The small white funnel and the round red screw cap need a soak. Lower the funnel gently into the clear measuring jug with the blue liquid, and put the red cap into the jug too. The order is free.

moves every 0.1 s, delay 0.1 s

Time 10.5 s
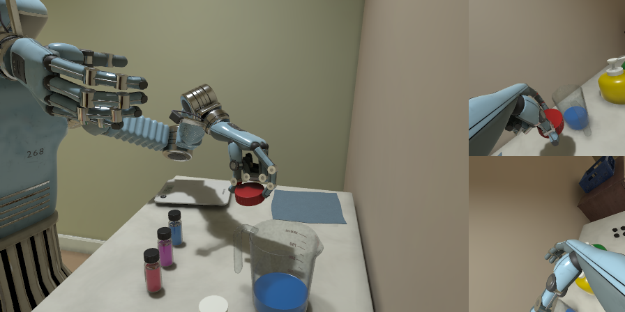C519 R463510372590510543541520411108t516523626i525655627m507655627r489656622l472656603e375508323 L509572416495596473418511556032t517450628i516372627m507431576r491437562l479438554e459577511

L518486450507509489500e525485457
L517493449507509487500e519490457
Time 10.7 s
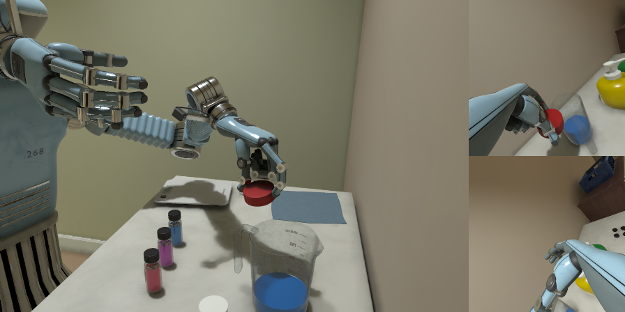C519 R463510372590510543541520411108t516523626i525655627m507655627r489656622l472656603e375507323 L515567403501598480424514564032t517450628i516372627m507431575r491437562l479438554e468570497

L515499451507509486500i501504501m500501496e514494460
L512502458505507488500e509494469
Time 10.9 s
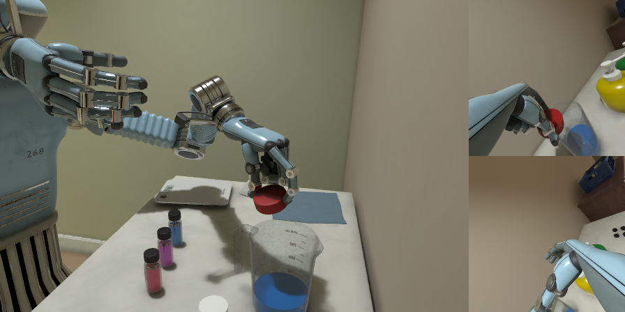C519 R463510372590510543541520411108t516523626i525655627m507655627r489656622l472656603e375507323 L517566395507598484429517568032t517450628i516372627m507431575r491437562l479438554e470569493

L509503470503505491500e507490482
L505502482502503494500e504491493
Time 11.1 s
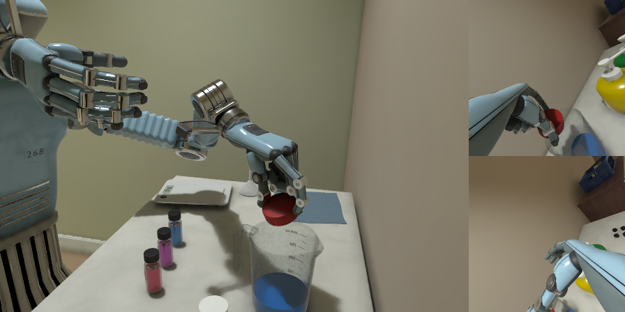C519 R463510372590510543541520411108t516523626i525655627m507655627r489656622l472656603e375508323 L520567387514598487433519572032t516450628i517372628m506431574r491437562l479438554e473567485

hold
hold
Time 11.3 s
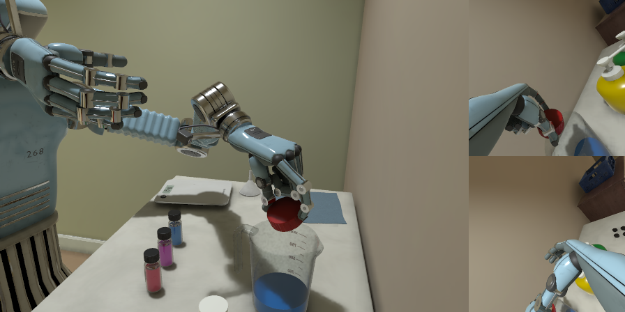C519 R463510372590510543541520411108t516523626i525655627m507655627r489656622l472656603e375508323 L521567384518598489435520574032t516450628i517372628m506431574r491437562l479438554e474564483

hold
hold
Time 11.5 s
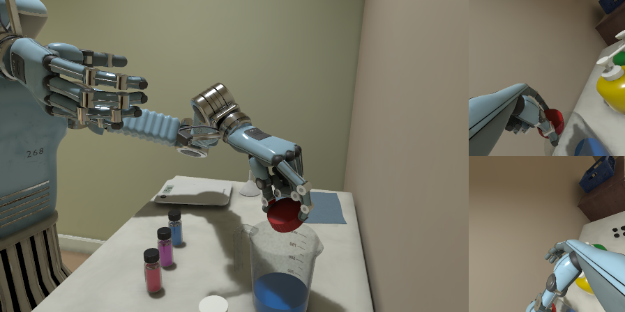C519 R463510372590510543541520411108t516523626i525655627m507655627r489656622l472656603e375508323 L521567384518598488435521573032t516450628i517372628m506431574r491437562l479438554e474565483

L500506500
L500513500
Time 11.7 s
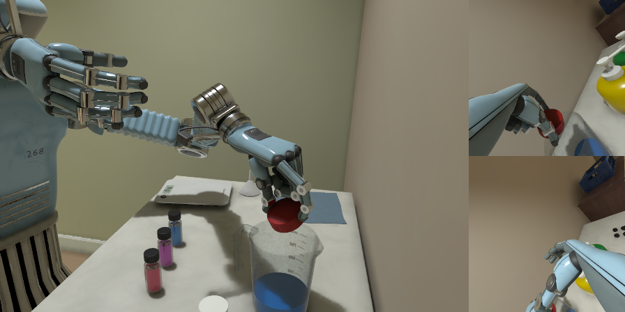C519 R463510372590510543541520411108t516523626i525655627m507655627r489656622l472656603e375508323 L521568384518598488435521573032t516450628i517372628m506431574r491437562l479438554e473565484

L500522500
L500526499
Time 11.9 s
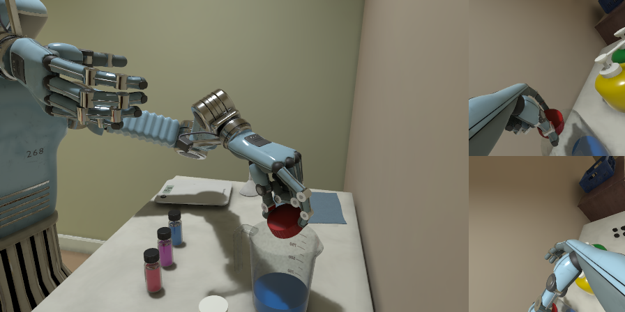C519 R463510372590510543541520411108t516523626i525655627m507655627r489656622l472656603e375508323 L522571384518598488435521573032t516450628i517372628m506431574r491437562l479438554e473566484

L499529500
L499527500
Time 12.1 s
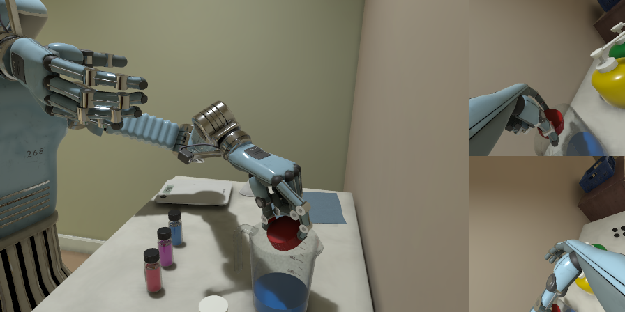C519 R463510372590510543541520411108t516523626i525655627m507655627r489656622l472656603e375508323 L521579384518598488435520573032t516450628i517372628m506431574r491437562l479438554e471570485

L500523500
L500519500e494512501
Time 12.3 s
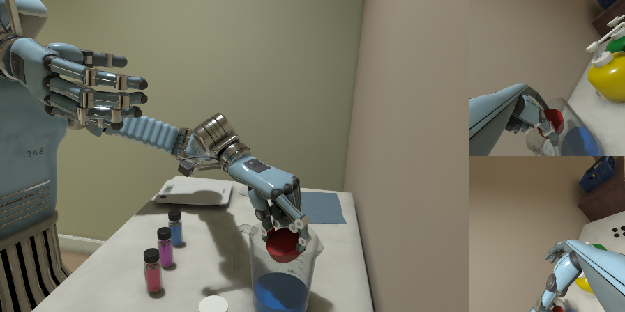C519 R463510372590510543541520411108t516523626i525655627m507655627r489656622l472656603e375508323 L521584384518598488435521574032t516450628i517372628m506431574r491437562l479438554e470573486

L500514500
L499511500
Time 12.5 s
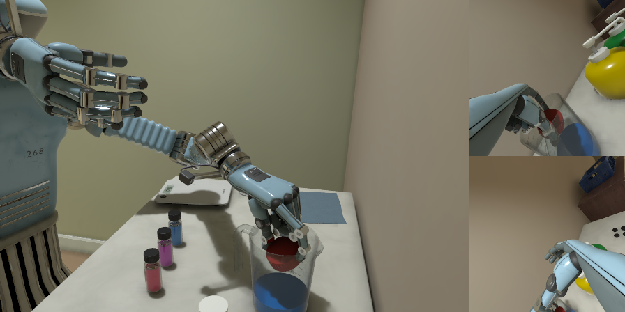C519 R463510372590510543541520411108t516523626i525655627m507655627r489656622l472656603e375508323 L521588384518598488435521573032t516450628i517372628m506431574r491437562l479438554e469575486

hold
hold
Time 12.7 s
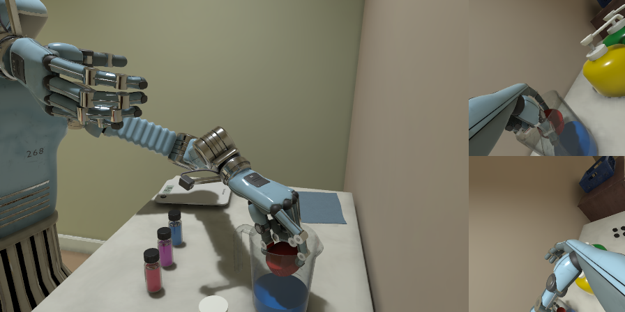C519 R463510372590510543541520411108t516523626i525655627m507655627r489656622l472656603e375508323 L521589384518598488435521574032t516450628i517372628m506431574r491437562l479438554e468576486

hold
L500500501
Lt499498500i500503500
Lt500499500i500501500m500500499
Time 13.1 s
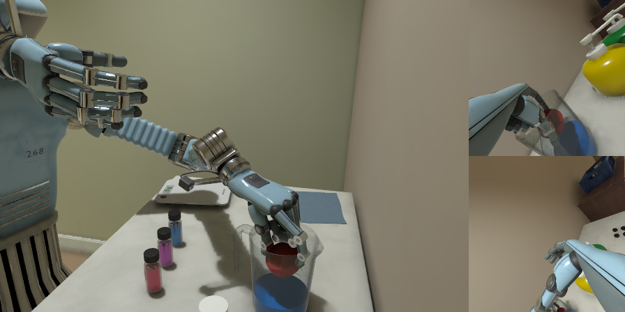C519 R463510372590510543541520411108t516523626i525655627m507655627r489656622l472656603e375508323 L521589384518598488435521573032t516450628i517372628m506431574r491437562l479438554e468576486

Lt500501500i500499500m500501500l500499500
Lt500502500i500498500m500500499l500499500
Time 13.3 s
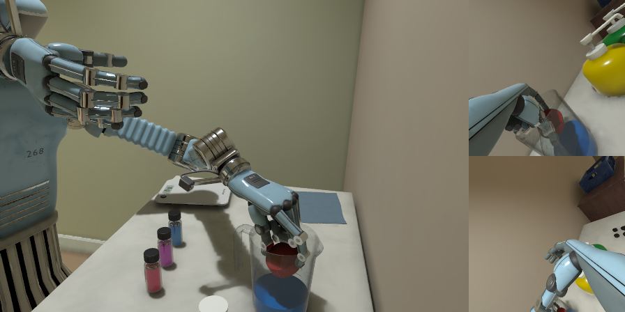C519 R463510372590510543541520411108t516523626i525655627m507655627r489656622l472656603e375508323 L521589384518598488435521573033t517451628i517371628m506431574r491437562l479438554e468576487

Lm500500499l500501500
Lm500500499l500501500
